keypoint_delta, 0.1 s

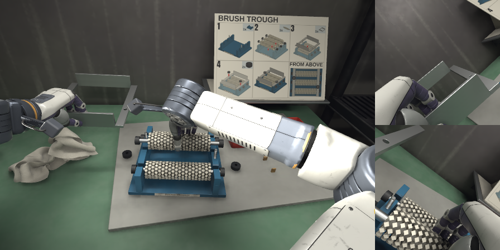R -11 386 497, 0 99 10, 0 -10 99, 41, tips 15 17 124, 21 73 126, 5 74 125, -13 74 122, -28 68 109. L -270 326 492, 12 85 52, -20 53 -82, 1, tips 16 -37 124, 22 -55 125, 6 -51 124, -13 -50 122, -27 -50 108. Base. Camera 507, 2 56 83, 100 -4 0

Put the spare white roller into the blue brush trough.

R501514500498499515497501485t501529493i500483496m500491497r500497499l500500500 L500499498501496507499501499t501460478i497520491m499508495l502504498 B500500500
